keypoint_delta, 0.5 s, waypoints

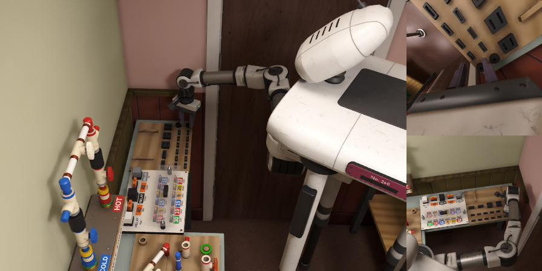R -56 1101 1335, 0 100 0, -88 0 47, 36. Base. Camera 1156, 1 66 75, 100 -1 0

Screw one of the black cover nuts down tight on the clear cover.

R506514536506500524493500475 B500500500
